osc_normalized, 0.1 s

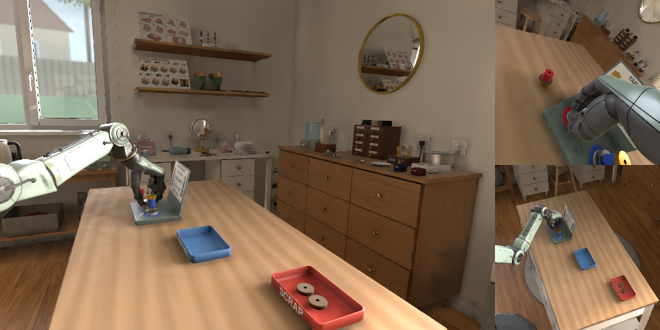R 354 655 37, 0 0 -100, 58 81 0, 28, tips 20 33 149, 31 80 150, 8 79 150, -13 51 67. Base. Camera 698 -331 345, 0 98 -18, 100 0 2

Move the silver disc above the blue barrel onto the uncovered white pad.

[0.000, 0.000, 0.000, 0.000, 0.000, 0.000, 0.78, -0.005, -0.011, 0.006, 0.000, 0.000, 0.000, 0.000, 0.007, 0.001, 0.000, 0.000, 0.000, 0.000, 0.000, 0.000]
